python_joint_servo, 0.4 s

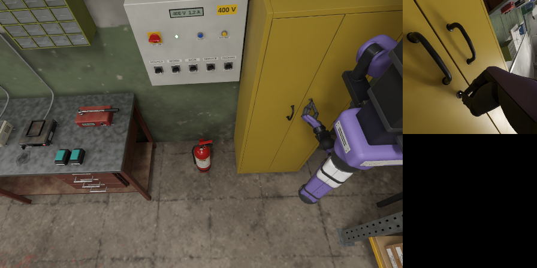R joints 44 -12 114 -61 9 -95, 452 -81 1159, 88 -30 37, 34 94 -6, 0, tips 19 41 120, 22 56 121, 5 49 121, -12 53 120, -28 54 107. Torso joints 409. Base. Camera -348 486 2236, 51 5 -86, -2 -100 -6
arm.servo_j([0.762, -0.204, 1.991, -1.065, 0.158, -1.658])
arm.gripper.move(0.000)
arm.move_thumb(0.019, 0.041, 0.120)
arm.move_index(0.022, 0.056, 0.121)
arm.move_middle(0.005, 0.049, 0.121)
arm.move_ring(-0.012, 0.053, 0.120)
arm.move_little(-0.028, 0.054, 0.107)
torso.move(0.409)
base.move(0.000, 0.000, 0.000)

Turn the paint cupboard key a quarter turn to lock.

arm.servo_j([0.778, -0.184, 2.002, -1.109, 0.098, -1.743])
arm.move_thumb(0.016, 0.076, 0.096)
arm.move_index(0.020, 0.036, 0.113)
arm.move_middle(0.005, 0.044, 0.118)
